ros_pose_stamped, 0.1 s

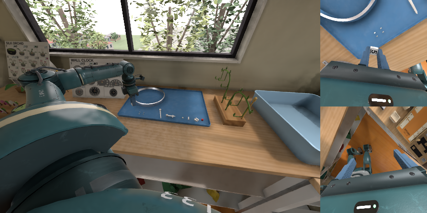R 349 -312 404, 0 0 -100, 0 -100 0, 110. L 355 556 101, 1 0 -100, -23 -97 0, 21. Base. Head 45 38. Camera 90 61 492, 56 56 -62, 71 -71 0
right_pose: {position: {x: 0.3492, y: -0.3120, z: 0.4039}, orientation: {x: -1.000, y: 0.000, z: 0.000, w: 0.001}}
right_gripper: {position: 0.1100}
left_pose: {position: {x: 0.3552, y: 0.5560, z: 0.1011}, orientation: {x: -0.993, y: 0.114, z: -0.006, w: 0.001}}
left_gripper: {position: 0.0214}
base: {forward: 0.0000, left: 0.0000, turn_left: 0.000}
head: {pan: 0.786, tilt: 0.664}

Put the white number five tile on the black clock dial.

right_pose: {position: {x: 0.3493, y: -0.3121, z: 0.4039}, orientation: {x: -1.000, y: 0.000, z: 0.000, w: 0.001}}
left_pose: {position: {x: 0.3051, y: 0.5737, z: 0.1011}, orientation: {x: -0.995, y: -0.095, z: -0.002, w: -0.001}}
left_gripper: {position: 0.0100}
base: {forward: 0.0000, left: 0.0002, turn_left: 0.000}
